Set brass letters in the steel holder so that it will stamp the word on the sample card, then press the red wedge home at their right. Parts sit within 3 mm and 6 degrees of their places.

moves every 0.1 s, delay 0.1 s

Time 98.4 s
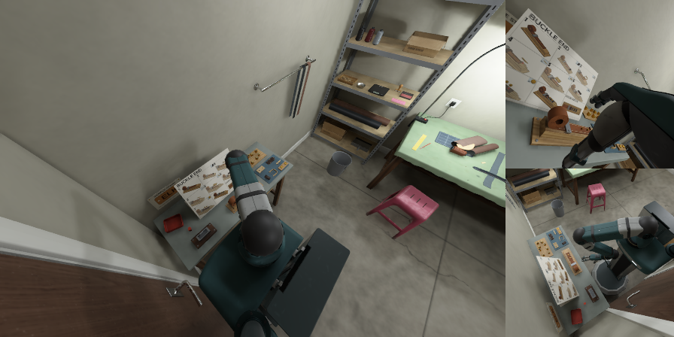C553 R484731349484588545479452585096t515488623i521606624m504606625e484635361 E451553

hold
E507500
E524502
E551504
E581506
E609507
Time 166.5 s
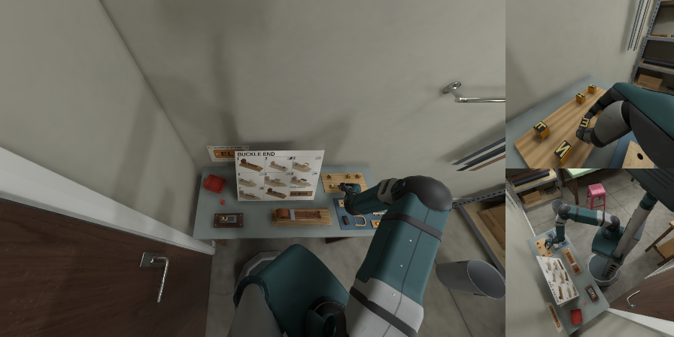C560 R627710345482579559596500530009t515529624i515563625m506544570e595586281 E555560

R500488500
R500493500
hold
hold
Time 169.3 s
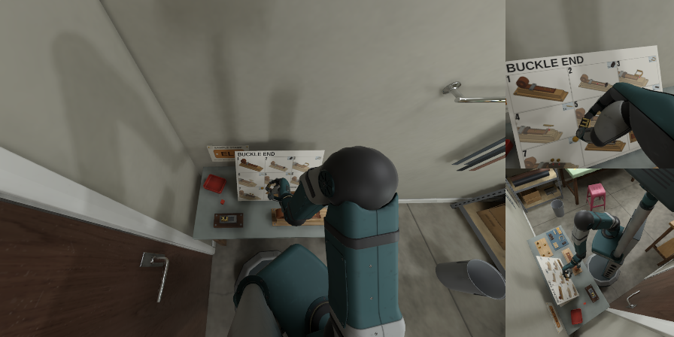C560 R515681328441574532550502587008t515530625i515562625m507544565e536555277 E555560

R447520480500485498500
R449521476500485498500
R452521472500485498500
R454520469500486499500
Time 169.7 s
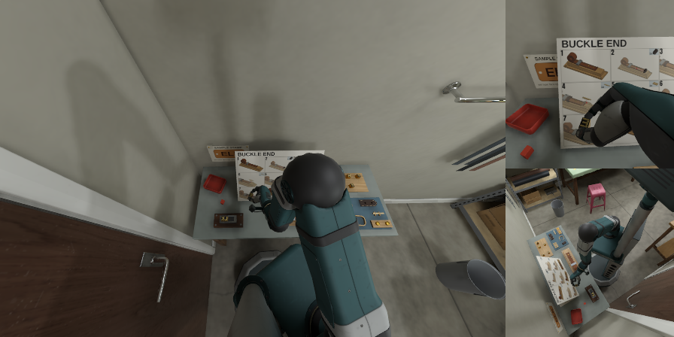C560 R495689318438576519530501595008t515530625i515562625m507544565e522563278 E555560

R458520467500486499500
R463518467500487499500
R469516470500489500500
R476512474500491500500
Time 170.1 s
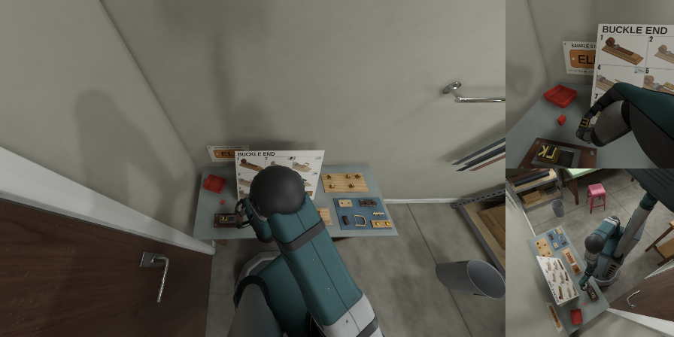C560 R480697305437577508512500599008t515530625i515562625m507544565e509570277 E555560

R481510479500493500500
R488509486
R493507493500498501500
R497504497
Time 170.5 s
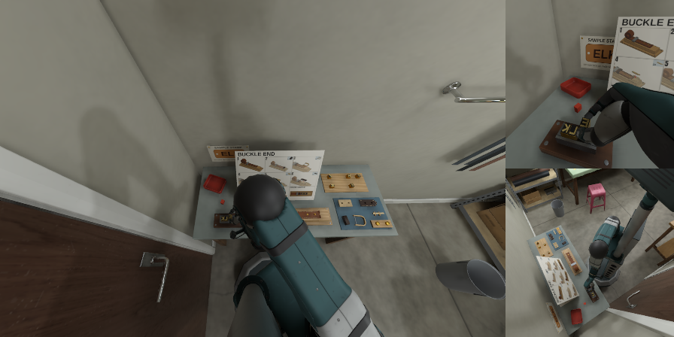C560 R474701299437577503506500600008t515530625i515562625m507544565e504575275 E555560

hold
hold
hold
R500503500
R500507500
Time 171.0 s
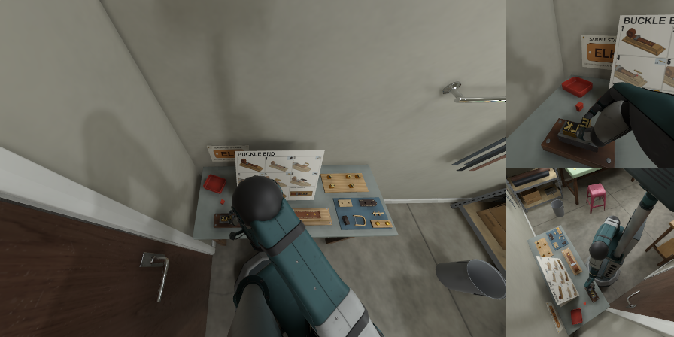C560 R474702299436577503505500600008t515530625i515562625m507544565e503576275 E555560

R500509500
R500508500
R500506500
R501504500
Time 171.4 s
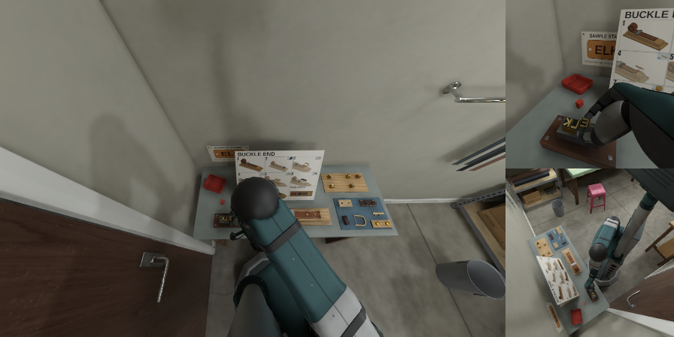C560 R474705299436577503505500600008t515530625i515562625m507544565e502579277 E555560

R501503501
R500502503500500499500
R500503502
R499504501
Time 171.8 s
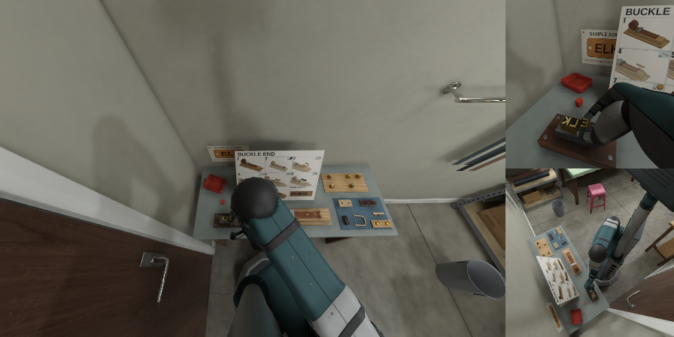C560 R474707300437578503505500600008t515530625i515562625m507544565e502580277 E555560

R499504500
R499503499500500501500
R498502499
R497501499
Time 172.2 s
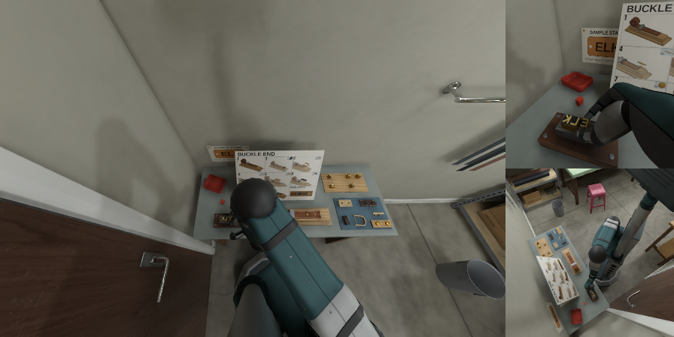C560 R473708299436577503505500600008t515530625i515562625m507544565e501582277 E555560

hold
hold
R500500500
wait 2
Rt500504499i500497499
Rt500501500i500500501
Rt500498500i500502500
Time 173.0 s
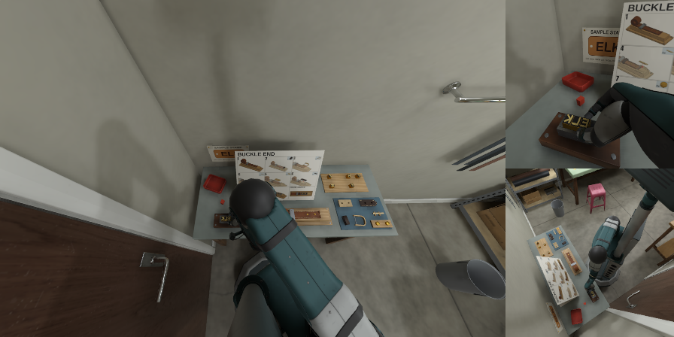C560 R473708299436577503505500600009t515529625i515563625m507544565e501582277 E555560

Rt500496500i500504500
Rt500494499i500506499m500500502
Rt500495500i500505500
Rt500498500m500498505
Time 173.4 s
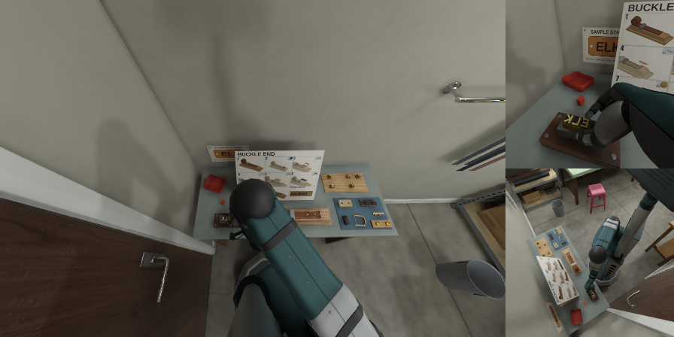C560 R473708299436577503505500600017t515524624i515569625m507544567e501582277 E555560

hold
Rm500499504
hold
Rm500500502
Rm500500502
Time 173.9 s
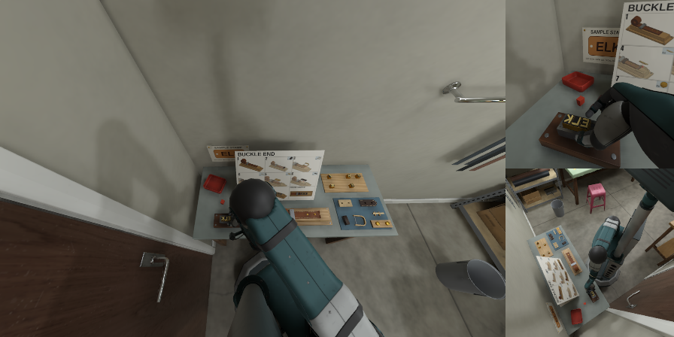C560 R473708299436577503505500600017t515524624i515570625m507542573e501582277 E555560

hold
R500496500t501503500i500497500m500501502
R500490500t501508498i501493498m500501499
R499486502501498497500t500504499i500497499m500501501
R497485505504494493500t500507499i500494499m500501498
R494486509507489488500t500499501i500501501m500500501
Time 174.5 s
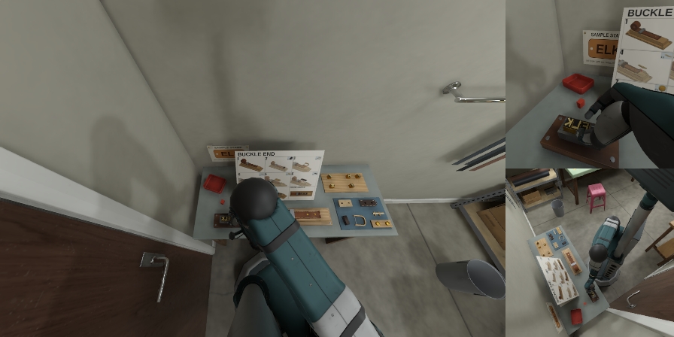C560 R473704300438579502503499600010t515529623i516565624m507543573e503576275 E555560

R492489512510485484500t500503500i500497500m500500499
R491493513511482482500t500496501i500504501m499500502
R490496513512481481500i499503501
R490498513512481481500
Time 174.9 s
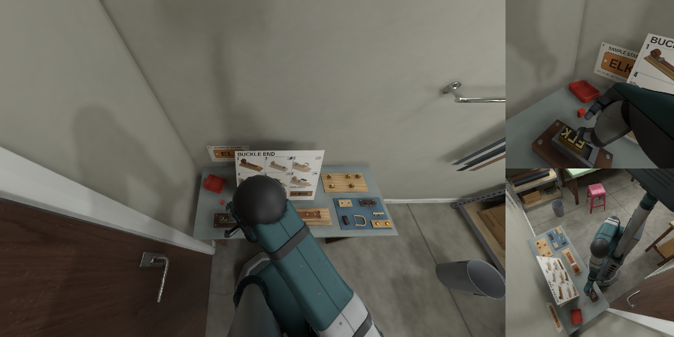C560 R470701305458591503478487597010t515529624i516565625m506543573e504570273 E555560

R490499514512480482500t500498500
R491500513511480482500
R491501513511480482500
R491503512511479482500
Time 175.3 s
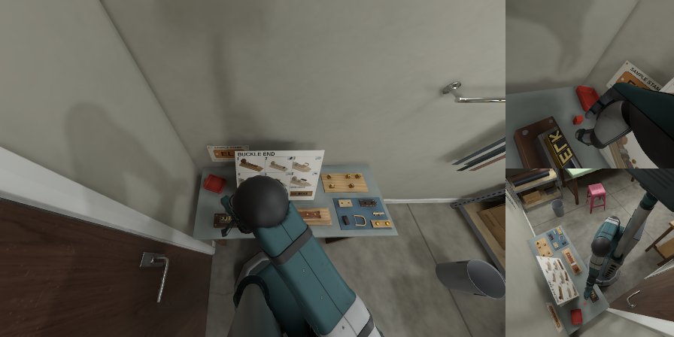C560 R467701310479597509451481585013t515527624i515567626m506544574e504568272 E555560

R491504512511479482500
R491505512511479483500
R492506511511480484500
R493507510510482485500
